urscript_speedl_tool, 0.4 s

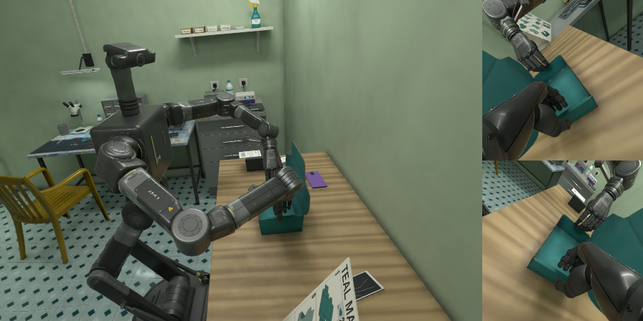R 82 613 797, 0 100 0, -5 0 100, 24, tips 14 28 124, 21 66 125, 4 67 125, -12 67 121, -27 69 109. L 71 614 1028, 0 100 0, -2 0 100, 23, tips 15 -27 124, 21 -66 126, 4 -66 126, -13 -67 122, -28 -69 109. Base. Camera 1548, -4 44 90, 100 8 0

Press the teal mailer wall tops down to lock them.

speedl(in_tool([-0.008, -0.032, 0.011, 0.01, 0.00, 0.03]), a=5) # right
rq_move(191) # right
set_thumb([0.000, 0.000, 0.000]) # right
set_index([0.000, 0.000, 0.000]) # right
set_middle([0.000, 0.000, 0.000]) # right
set_ring([0.000, 0.000, 0.000]) # right
set_little([0.000, 0.000, 0.000]) # right
speedl(in_tool([-0.011, 0.034, 0.012, 0.00, -0.01, -0.01]), a=5) # left
rq_move(193) # left
set_thumb([0.000, 0.000, 0.000]) # left
set_index([0.000, 0.000, 0.000]) # left
set_middle([0.000, 0.000, 0.000]) # left
set_ring([0.000, 0.000, 0.000]) # left
set_little([0.000, 0.000, 0.000]) # left
set_base([0.000, 0.000, 0.000])
